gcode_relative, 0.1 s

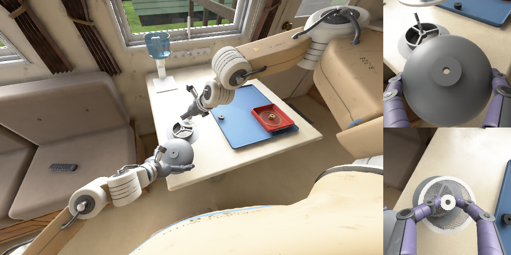R 479 -171 865, 55 16 -82, 28 -96 0, 17, tips 0 -16 144, 0 18 145. L 352 -61 788, 45 -64 -62, -82 -57 0, 126, tips 0 79 143, 0 -79 143. Base. Head -22 51. Camera 100 -29 1280, 58 -23 -78, -37 -93 0

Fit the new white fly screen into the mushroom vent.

T1 G91 G1 X2.7 Y8.7 Z-4.2 A0.0 B0.0 C0.1 S1.9
